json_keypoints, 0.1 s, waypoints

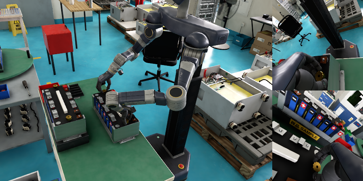R 455 -166 134, 1 2 -100, 100 -10 0, 23, tips 8 28 124, 25 64 125, 6 67 125, -9 40 57, -22 40 52. L 449 167 134, 0 0 -100, 82 57 0, 23, tips 24 -27 124, 24 -67 125, 4 -63 125, -10 -42 56, -22 -40 51. Base. Camera 869 1011 962, -41 -73 -55, -89 46 6
{"right": {"points": [453.9, -167.7, 254.5, 433.2, -163.7, 134.4, 475.9, -167.9, 134.6], "thumb": [7.7, 27.6, 123.7], "index": [24.7, 63.6, 124.5], "middle": [6.3, 67.5, 125.0], "ring": [-9.1, 39.8, 57.4], "little": [-21.6, 39.8, 52.0]}, "left": {"points": [448.7, 166.0, 253.5, 466.3, 178.8, 133.6, 431.4, 154.5, 133.5], "thumb": [24.1, -27.5, 124.4], "index": [23.7, -67.3, 125.1], "middle": [4.2, -62.7, 124.5], "ring": [-9.8, -41.9, 56.2], "little": [-22.1, -40.4, 51.1]}, "base": [0.0, 0.0, 0.000]}

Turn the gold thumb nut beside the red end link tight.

{"right": {"points": [455.1, -168.1, 253.9, 429.2, -165.9, 133.8, 481.7, -166.7, 134.0], "thumb": [12.3, 22.5, 123.9], "index": [23.7, 70.7, 124.7], "middle": [6.3, 71.2, 124.7], "ring": [-10.0, 39.3, 61.1], "little": [-20.6, 39.3, 54.5]}, "left": {"points": [448.8, 165.9, 253.0, 469.4, 183.2, 133.2, 429.3, 150.3, 132.8], "thumb": [17.2, -22.5, 124.4], "index": [24.0, -70.7, 125.1], "middle": [5.7, -70.2, 125.0], "ring": [-9.8, -40.8, 60.4], "little": [-21.5, -40.9, 54.7]}, "base": [0.1, -0.2, -0.001]}
